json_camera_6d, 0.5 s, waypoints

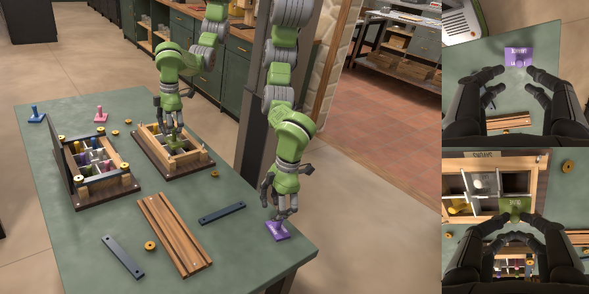R -176 -57 1068, -8 83 55, 56 50 -66, 13, tips 19 -15 146, 18 14 146, -18 6 144, -18 -6 144. L 152 173 866, -9 83 55, 35 54 -76, 36, tips 19 26 147, 18 -26 147, -18 -26 146, -18 26 146. Base. Camera 697, 9 -83 -55
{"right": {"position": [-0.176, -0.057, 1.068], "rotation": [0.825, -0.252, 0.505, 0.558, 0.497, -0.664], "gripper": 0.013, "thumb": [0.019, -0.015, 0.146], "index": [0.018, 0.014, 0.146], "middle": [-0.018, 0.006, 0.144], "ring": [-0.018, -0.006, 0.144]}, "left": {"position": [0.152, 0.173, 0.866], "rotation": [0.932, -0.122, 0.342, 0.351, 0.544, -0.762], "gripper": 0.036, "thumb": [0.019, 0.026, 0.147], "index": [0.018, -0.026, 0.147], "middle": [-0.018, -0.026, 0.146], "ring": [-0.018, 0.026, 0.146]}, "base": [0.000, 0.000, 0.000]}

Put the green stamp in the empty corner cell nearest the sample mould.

{"right": {"position": [-0.179, -0.037, 1.078], "rotation": [0.820, -0.256, 0.513, 0.566, 0.496, -0.658], "gripper": 0.000, "thumb": [0.019, -0.007, 0.143], "index": [0.018, 0.004, 0.142], "middle": [-0.018, -0.001, 0.141], "ring": [-0.018, -0.001, 0.142]}, "left": {"position": [0.152, 0.173, 0.866], "rotation": [0.932, -0.122, 0.342, 0.351, 0.544, -0.762], "gripper": 0.036, "thumb": [0.019, 0.026, 0.147], "index": [0.018, -0.026, 0.146], "middle": [-0.018, -0.026, 0.146], "ring": [-0.018, 0.025, 0.147]}, "base": [0.000, 0.000, 0.000]}
